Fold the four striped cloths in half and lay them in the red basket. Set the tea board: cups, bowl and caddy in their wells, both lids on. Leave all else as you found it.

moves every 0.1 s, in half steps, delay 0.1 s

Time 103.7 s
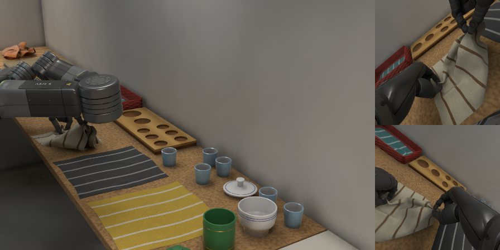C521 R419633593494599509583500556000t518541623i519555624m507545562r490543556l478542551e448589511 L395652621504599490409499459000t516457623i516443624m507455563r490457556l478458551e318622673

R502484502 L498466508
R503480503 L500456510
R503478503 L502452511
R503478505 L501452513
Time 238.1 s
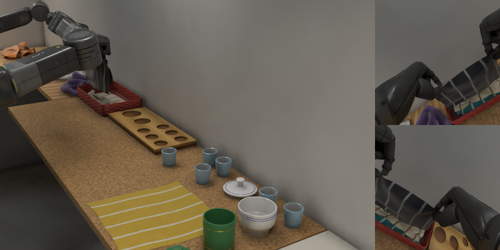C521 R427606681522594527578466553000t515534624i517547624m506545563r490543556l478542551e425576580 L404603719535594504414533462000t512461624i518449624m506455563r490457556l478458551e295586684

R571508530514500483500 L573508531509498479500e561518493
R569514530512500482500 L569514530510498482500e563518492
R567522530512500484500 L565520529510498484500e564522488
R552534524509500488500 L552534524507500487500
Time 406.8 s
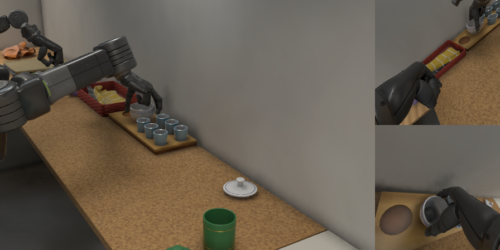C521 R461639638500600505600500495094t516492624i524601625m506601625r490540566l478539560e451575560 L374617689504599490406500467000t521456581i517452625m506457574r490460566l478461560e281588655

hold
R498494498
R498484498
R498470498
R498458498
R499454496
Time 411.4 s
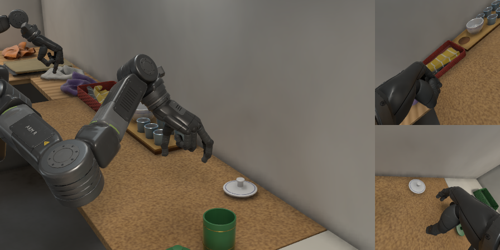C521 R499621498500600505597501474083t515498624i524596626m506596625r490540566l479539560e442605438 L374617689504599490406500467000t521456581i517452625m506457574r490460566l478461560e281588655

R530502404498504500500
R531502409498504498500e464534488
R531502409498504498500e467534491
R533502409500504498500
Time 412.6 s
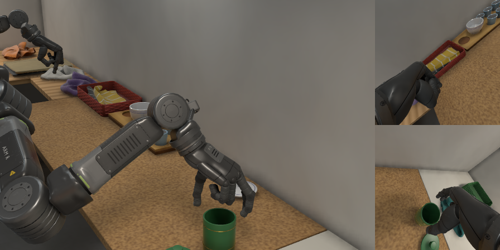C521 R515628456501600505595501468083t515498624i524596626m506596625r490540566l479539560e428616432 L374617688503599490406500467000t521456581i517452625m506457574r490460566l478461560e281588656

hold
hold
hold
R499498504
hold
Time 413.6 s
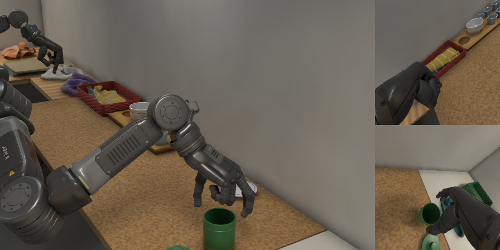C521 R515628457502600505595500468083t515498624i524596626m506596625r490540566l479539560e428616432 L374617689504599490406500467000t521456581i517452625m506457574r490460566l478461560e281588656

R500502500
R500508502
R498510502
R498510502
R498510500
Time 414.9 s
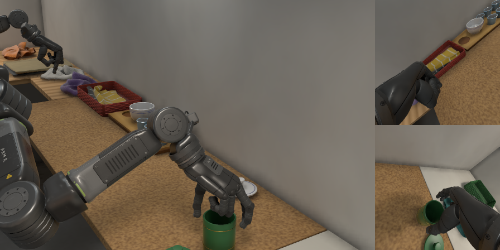C521 R515635457501600505595500468083t515498624i524596626m506596625r490540566l479539560e425618432 L374617689503599490406500467000t521456581i517452625m506457574r490460566l478461560e281588656

R500512500
R498512500
R498508500
R500504500
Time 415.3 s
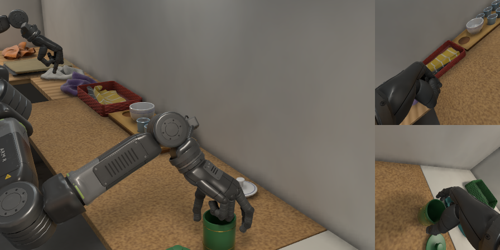C521 R515638457501600505595500468083t515498624i524596626m506596625r490540566l479539560e424618431 L374617688504599490406500467000t521456581i517452625m506457574r490460566l478461560e281588656

R500500500
hold
hold
Rt500505500i500496500m500495500
hold
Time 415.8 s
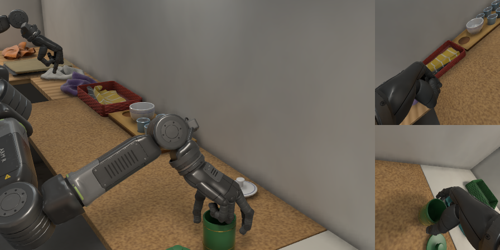C521 R515638457502600505595500468081t515499624i524595626m506595625r490540566l479539560e424618431 L374617689504599490406500467000t521456581i517452625m506457574r490460566l478461560e281588656

Rt500505500i500496500m500495500
Rt500505500i500496500m500495500
Rt500505500i500496500m500495500
Rt500504500i500496500m500495500
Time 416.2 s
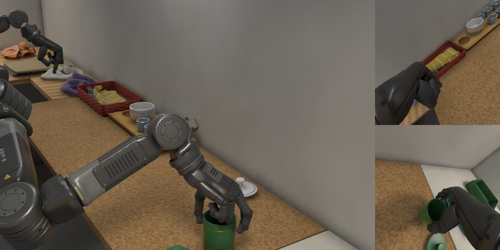C521 R515638457502600505595500468069t515505624i524589626m506587625r490540566l479539560e424618431 L374617689504599490406500467000t521456581i517452625m506457574r490460566l478461560e281588656

Rt500499500i500496500m500495500
Ri500496500m500495500
Ri500495500m501500500
Ri500495500
Ri500495500
Rt500505500i500498500m500497500r500500499
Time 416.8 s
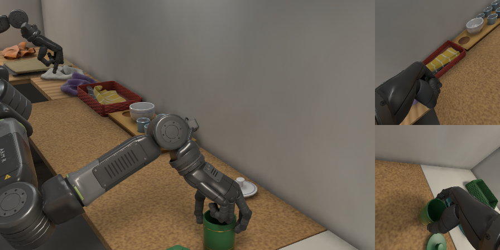C521 R515638457502600505595500468065t515504624i524582626m507585625r490540566l479539560e424618431 L374617689504599490406500467000t521456581i517452625m506457574r490460566l478461560e281588656

Rt501513500i499496500m499494499r500500497l500500498
Rt501519499i499493499m499491498l500500497
Rt501518499i499492499r500500497
Rt501519499i499490499m500491499r500500497l501501497
Rr500500497
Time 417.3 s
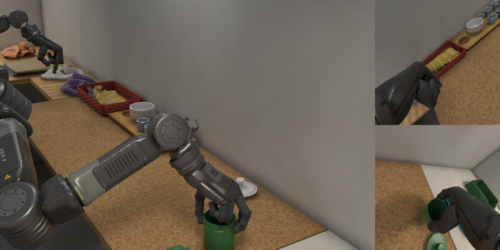C521 R515638457501600505595500468061t515507624i523582625m506582625r490540562l479539556e424618431 L374617689504599490406500467000t521456581i517452625m506457574r490460566l478461560e281588656

Rt500518499m500491499r500500497l501501498
Rr500500497l500500498
hold
R500480502t500519499r500501497l500500498
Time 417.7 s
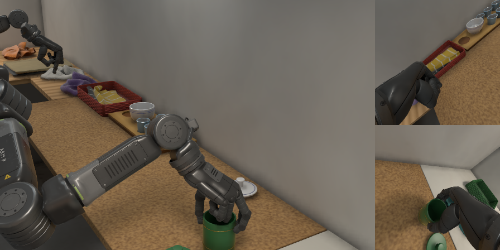C521 R515638457501600505595500468061t515506624i523582625m506582625r490540559l479540553e424618431 L374617689504599490406500467000t521456581i517452625m506457574r490460566l478461560e281588656

R499460504e514494503
R494446519e520490504
R485446540r500501499l500501499e521488505
R470454567498496500500e521484505
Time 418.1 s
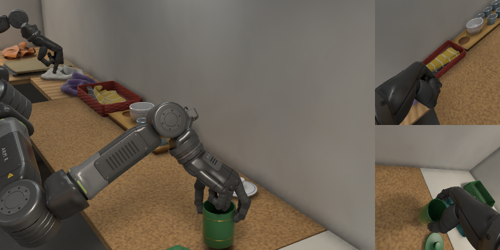C521 R513629462502600505595500468061t514506624i523582625m506582625r490541557l479541552e427617432 L374617688503599490406500467000t521456581i517452625m506457574r490460566l478461560e281588656

R459462589498494500500e525486508
R455476599500494500500r499501499l500501499e525484508
R456484595502494500500e525484508
R457492591502494502500e527480508
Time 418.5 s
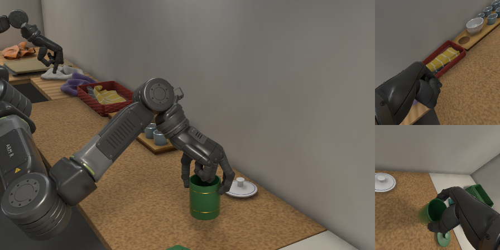C521 R505625480502600505596499472061t514506624i523582625m506582625r490542556l478542551e432614433 L374617689503599490406500467000t521456581i517452625m506457574r490460566l478461560e281588656

R457492589500494502500e532478511
R457492591500494500500e536476514
R455492588500492500500
R455494588
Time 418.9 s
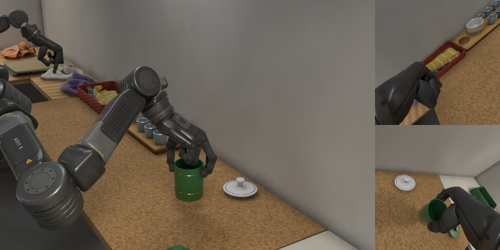C521 R497624497502600504597499476061t514506624i523582625m506582625r490542556l478542551e438609436 L374617689503599490406500467000t521456581i517452625m506457574r490460566l478461560e281587655

R453494590500494502500
R453494590502492500500
R453494590502492500500
R453494590502492500500
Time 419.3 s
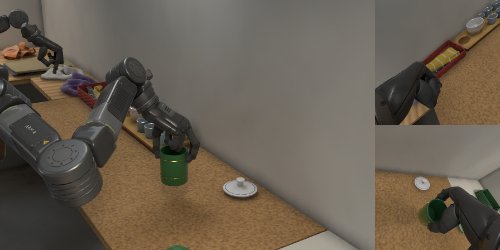C521 R488623515501600505598499481061t514506624i523582625m506582625r490542556l478542551e448598441 L374617689503599490406500467000t521456581i517452625m506457574r490460566l478461560e281588655

R453494588500494502500
R453496590500492502500
R453496588500492500500
R453496588502492500500e549428583
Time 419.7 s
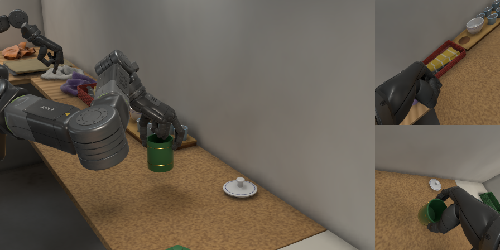C521 R479623533501600504599500485061t514506624i523582625m506582625r490542556l478542551e460585454 L375617689503599490406500467000t521456581i517452625m506457574r490460566l478461560e281587655

R453494588502492500500e543422590
R455494588502494500500e540428597
R453496588500492500500e534436604
R453498588500492500500e528446611
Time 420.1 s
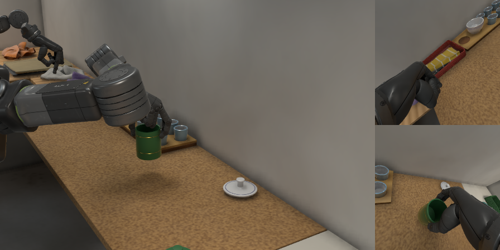C521 R470623550501600504600500490061t514506624i523582625m506582625r490542556l478542551e468571473 L374617689503599490406500467000t521456581i517452625m506457574r490460566l478461560e281588656

R452498587500492500500e520450611
R452496587502492500500e511458613
R450498585502492500500e503464612
R450496585502492500500e495468612
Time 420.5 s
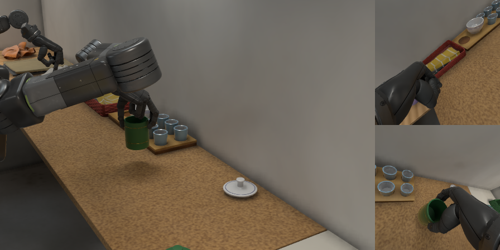C521 R462623565501600504600500495061t514506624i523582625m506582625r490542556l478542551e471562495 L374617689503599490406500467000t521456581i517452625m506457574r490460566l478461560e281588655

R448498587502492500500e489470610
R450500587500492502500
R450498587500492500500
R450498587502492500500
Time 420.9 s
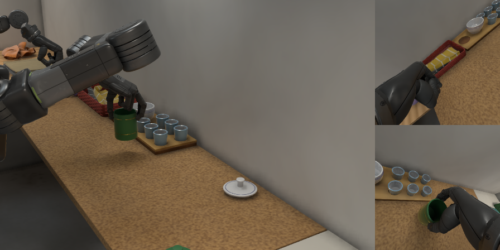C521 R452623583500600504600500500061t514506624i523582625m506582625r490542556l478542551e468557516 L374617689503599490406500467000t521456581i517452625m506457574r490460566l478461560e281588655

R452498586502492500500
R454498584502492500500
R456500584502492500500
R458500587502492500500
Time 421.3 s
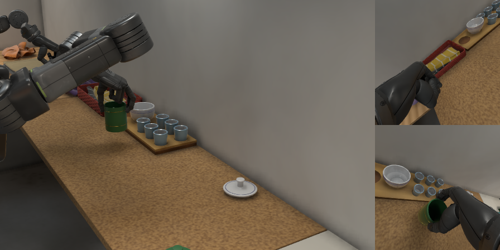C521 R442623600500600505600500505061t514506624i523582625m506582625r490542556l478542551e462557534 L374617689504599490406500467000t521456581i517452625m506457574r490460566l478461560e281588655

R460500587500490500500
R464498586500490500500e455502574
R466500587502492500500
R472500586502492500500
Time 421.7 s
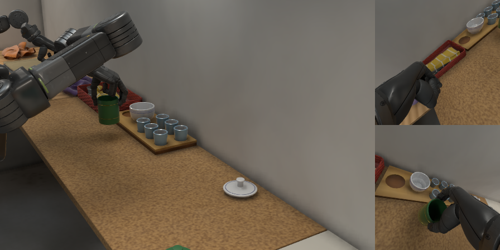C521 R434624620499600504599500511061t514506624i523582625m506582625r490542556l478542551e454558549 L374617689504599490406500467000t521456581i517452625m506457574r490460566l478461560e281587655

R476504589502492500500
R485506593502492498500
R489506596502492498500
R494506581502492498500e464544551
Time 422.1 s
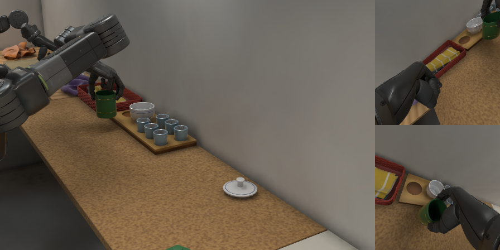C521 R431626636499600504599500516061t514506624i523582625m506582625r490542556l478542551e444562562 L374617689503599490406500467000t521456581i517452625m506457574r490460566l478461560e281587655

R497504561502494500500e477552540
R501504533502496500500e491540523
R501496513
hold
